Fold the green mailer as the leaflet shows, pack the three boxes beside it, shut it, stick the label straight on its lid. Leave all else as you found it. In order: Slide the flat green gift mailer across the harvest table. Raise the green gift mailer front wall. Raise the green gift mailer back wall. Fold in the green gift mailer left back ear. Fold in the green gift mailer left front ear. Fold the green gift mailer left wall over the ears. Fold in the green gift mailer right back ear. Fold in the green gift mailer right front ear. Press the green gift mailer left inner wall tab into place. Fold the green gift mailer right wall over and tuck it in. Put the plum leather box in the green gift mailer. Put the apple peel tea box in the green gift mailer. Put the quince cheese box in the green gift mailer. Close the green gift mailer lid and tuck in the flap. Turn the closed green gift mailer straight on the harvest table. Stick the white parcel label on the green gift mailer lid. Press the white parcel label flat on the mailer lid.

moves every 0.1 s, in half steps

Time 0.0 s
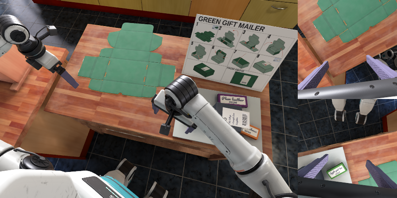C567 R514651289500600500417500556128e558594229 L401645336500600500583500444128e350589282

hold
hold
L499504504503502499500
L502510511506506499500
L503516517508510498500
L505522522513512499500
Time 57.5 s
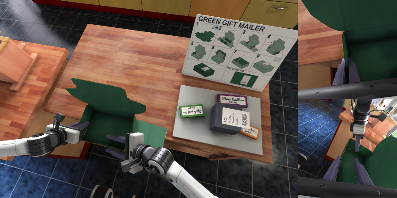C567 R449666270422556526505463593044e555638200 L412686297512586549597500477009e330630253

R478498526513494494493
R454494551526488486485
R445492562530486484500e454486566
R449492560532488485478
R449494560532488485500
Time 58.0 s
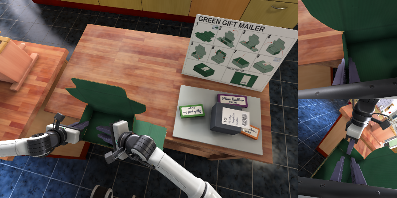C567 R437664284425559532489443581022e546636213 L412686297512586549597500477009e330630252

R448500561532488485493
R448504561532488485500
R449508560532488485494
R449510560532488485500
R450510561532486485493
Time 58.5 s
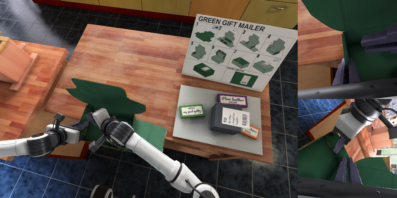C567 R423666301430559540470425559000e530635226 L412686297512586549597500477009e330630252

R450510561532486485500
R454512556530488487500
R471518536520494492500
R491522513
R502524501
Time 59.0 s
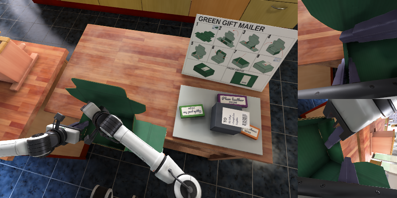C567 R415670310431557545460419542000e518636232 L412686297512586549597500477009e330630252

R503524499
R504524501 L500508500
R507532500 L500512500
R508542498
R510548499 L500512500498500499510
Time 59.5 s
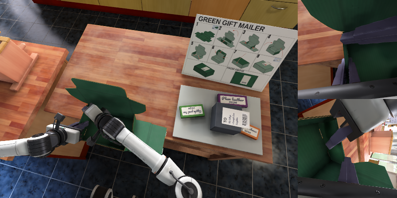C567 R415671310429554546463416540000e519638231 L412686297511586549597500477009e330630253

R510550499 L500512500498500499504
hold
hold
hold
hold
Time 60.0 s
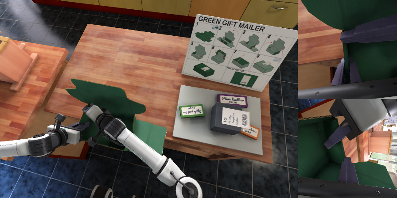C567 R415672310429553546464416540000e520639230 L412688297512587548597500477013e330630252

hold
hold
hold
hold
hold
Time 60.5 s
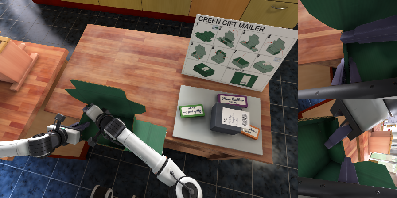C567 R415672310429553546463416540000e520639230 L412687297512587549597500477013e329630252

L499504504
L501504506
hold
hold
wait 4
R504506501 L501504503500500500496
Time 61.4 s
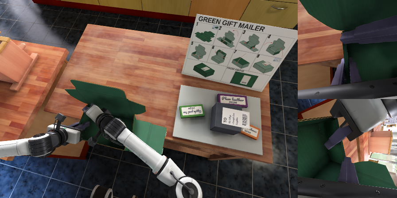C567 R415672310429553546463416540000e520639230 L412688297512587549597500477013e330630252

R507474497492502490510
R533462479487506494509 L499502502
R565466457482510498515
R585480448479512498500 L500498500500500500497
R585486448478512500513
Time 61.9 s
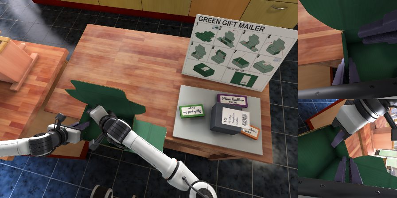C567 R427665302434562543463424553009e530632227 L412688298512587548597500477009e330630252

R585490448478512500500 L500500500
R586494449478512500509
R590496451478512500500e561482452
R590498454477510499507e558480449
R590500454477510499500
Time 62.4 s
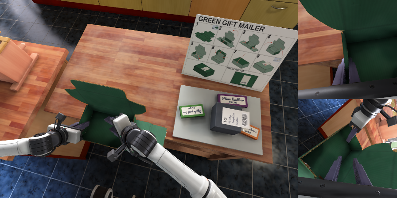C567 R451663289439570538471436571038e547628214 L412688298512587548597500477009e330630252

R589502453478512500508
R589504453478512500500
R589506456478512500508
R588512458478512500500
R588520458477512499508
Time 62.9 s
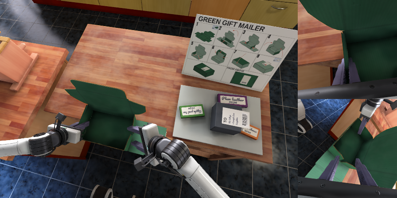C567 R475665276443576531480451585054e559626197 L412688298512587548597500477009e330630252

R586532461478512497500
R582542463479512498507
R580550466478512500500
R579554468478512500508
R576556469479512498500e512498464
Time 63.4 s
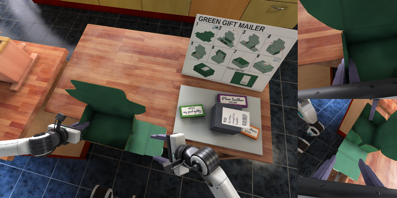C567 R498676266446581521491470595077e564627184 L412688298512587548597500477009e330630252

R577556467479512498508
R578554470479512498500
R572552471479512498500
R544532481
R514510493496502499500
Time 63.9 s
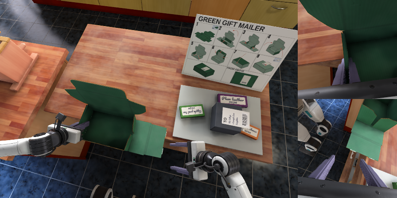C567 R516689258448584512501486599085e566628177 L412688298512587548597500477009e330631252

hold
hold
hold
hold
L501498498
L501498496
